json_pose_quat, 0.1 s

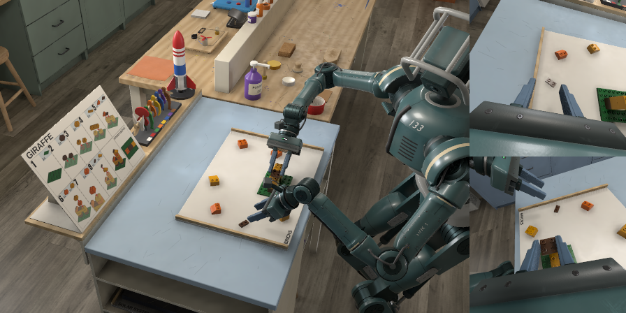R 493 -72 115, 36 68 -63, 88 -47 0, 31. L 587 100 96, 62 -35 -70, -49 -87 0, 48. Base. Camera 785 1240 1221, -9 -78 -62, -99 10 2
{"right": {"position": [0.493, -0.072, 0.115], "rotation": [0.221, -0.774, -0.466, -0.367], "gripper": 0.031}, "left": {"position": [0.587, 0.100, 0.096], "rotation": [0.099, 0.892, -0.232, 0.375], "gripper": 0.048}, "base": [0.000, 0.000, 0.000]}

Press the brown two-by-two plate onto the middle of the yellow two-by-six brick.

{"right": {"position": [0.485, -0.107, 0.108], "rotation": [0.225, -0.768, -0.478, -0.363], "gripper": 0.000}, "left": {"position": [0.619, 0.066, 0.088], "rotation": [0.061, 0.913, -0.150, 0.374]}}
